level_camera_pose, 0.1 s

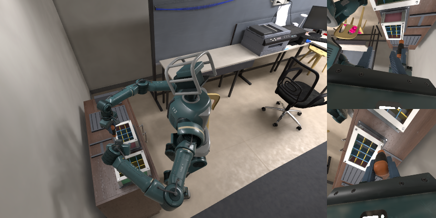R -329 888 670, 0 100 -1, -40 -1 -92, 29. L -218 815 514, 4 71 71, -100 0 5, 46. Base. Camera 1975, 0 72 69, 100 1 0
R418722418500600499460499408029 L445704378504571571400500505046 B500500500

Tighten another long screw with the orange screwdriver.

R418723418501600499497499400000
